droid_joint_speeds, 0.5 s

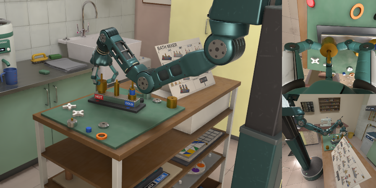R joints -6 52 79 -10 -92 -168, 658 42 100, 0 -1 -100, -99 16 0, 43, tips 0 -31 137, 27 15 136, -24 14 136. Torso joints 612. Base. Camera -417 900 568, 65 -68 -35, -71 -70 4

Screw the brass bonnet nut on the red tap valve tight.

[-0.07, 0.03, -0.08, -0.38, -0.08, 0.47, 0.83, 0.000, 0.021, -0.011, -0.024, -0.014, -0.017, 0.026, -0.014, -0.018, 0.000, 0.000, 0.000, 0.000]
